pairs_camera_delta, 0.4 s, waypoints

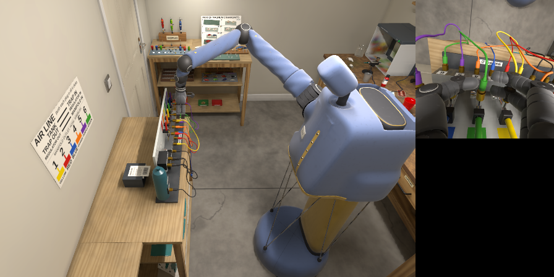R -177 -148 1678, -8 78 62, 13 62 -77, 22, tips 0 -23 159, 15 21 160, -15 21 160. Base. Camera 2076, 0 -73 -69

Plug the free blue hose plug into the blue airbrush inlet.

position x=+38 y=-17 z=-15 rotation rx=+0.5 ry=+0.1 rz=-0.1 grip=-1 thumb thumb_x=+0 thumb_y=+1 thumb_z=+0 index index_x=+0 index_y=-1 index_z=+0 middle middle_x=+0 middle_y=-1 middle_z=+0 | base forward=+0 left=+0 turn_left=+0.0
